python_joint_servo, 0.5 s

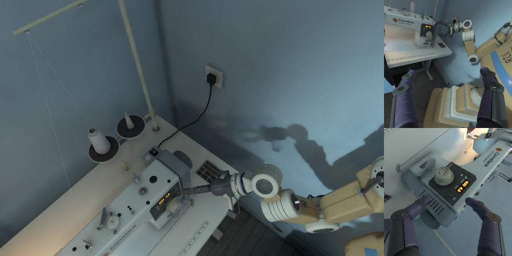R joints 7 3 2 134 48 -81 -68, 456 -387 218, 82 -18 -54, 57 35 75, 71, tips 0 -44 146, 0 43 147. L joints 95 61 -91 115 -29 37 -168, 356 114 344, -6 -91 -40, -89 -13 44, 126, tips 0 75 146, 0 -74 147. Torso joints 506. Camera 445 -113 920, -1 -58 -81, -100 8 -4
right.servo_j([0.126, 0.050, 0.032, 2.343, 0.841, -1.409, -1.180])
right.gripper.move(0.071)
right.move_thumb(0.000, -0.044, 0.146)
right.move_index(0.000, 0.043, 0.147)
left.servo_j([1.659, 1.060, -1.597, 2.007, -0.511, 0.643, -2.923])
left.gripper.move(0.126)
left.move_thumb(0.000, 0.075, 0.146)
left.move_index(0.000, -0.074, 0.147)
torso.move(0.506)

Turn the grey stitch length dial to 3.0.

right.servo_j([0.147, 0.247, -0.492, 2.210, 1.360, -1.040, -1.253])
right.gripper.move(0.072)
right.move_index(0.000, 0.044, 0.147)
left.servo_j([1.657, 1.061, -1.597, 2.008, -0.510, 0.641, -2.925])
